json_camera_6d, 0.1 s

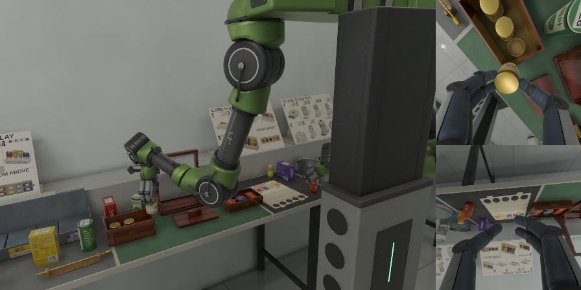R 390 141 1256, -30 52 80, -88 17 -45, 20, tips 0 -19 146, 12 18 147, -12 18 147. L -260 209 1171, 2 98 18, 22 -18 96, 33, tips 0 24 145, 12 -26 146, -12 -26 147. Base. Camera 664, -4 -96 -27
{"right": {"position": [0.390, 0.141, 1.256], "rotation": [0.370, 0.834, -0.409, -0.878, 0.170, -0.447], "gripper": 0.020, "thumb": [0.000, -0.019, 0.146], "index": [0.012, 0.018, 0.147], "middle": [-0.012, 0.018, 0.147]}, "left": {"position": [-0.260, 0.209, 1.171], "rotation": [-0.976, -0.015, 0.218, 0.217, -0.179, 0.960], "gripper": 0.033, "thumb": [0.000, 0.024, 0.145], "index": [0.012, -0.026, 0.146], "middle": [-0.012, -0.026, 0.147]}, "base": [0.000, 0.000, 0.000]}

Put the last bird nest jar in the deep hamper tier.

{"right": {"position": [0.390, 0.141, 1.256], "rotation": [0.369, 0.834, -0.409, -0.878, 0.169, -0.447], "gripper": 0.020, "thumb": [0.000, -0.019, 0.145], "index": [0.012, 0.018, 0.147], "middle": [-0.012, 0.019, 0.147]}, "left": {"position": [-0.300, 0.211, 1.190], "rotation": [-0.998, 0.024, 0.054, 0.049, -0.177, 0.983], "gripper": 0.018, "thumb": [0.000, 0.009, 0.139], "index": [0.012, -0.012, 0.143], "middle": [-0.012, -0.012, 0.143]}, "base": [0.000, 0.000, 0.000]}
